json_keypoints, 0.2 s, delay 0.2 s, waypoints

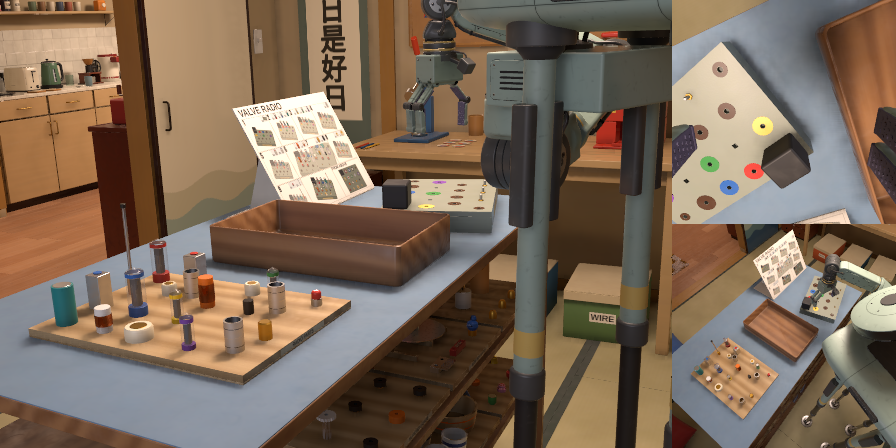R 523 -107 230, 0 0 -100, 0 100 0, 120. Base. Camera -557 1004 439, 77 -59 -25, -62 -78 -4
{"arm": {"points": [523.2, -107.0, 350.1, 523.2, -176.9, 230.1, 523.2, -37.0, 230.1]}, "base": [0.0, 0.0, 0.000]}

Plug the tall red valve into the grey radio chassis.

{"arm": {"points": [551.5, 10.0, 362.7, 551.4, -29.5, 242.7, 551.5, 49.5, 242.7]}, "base": [0.1, 0.0, 0.000]}
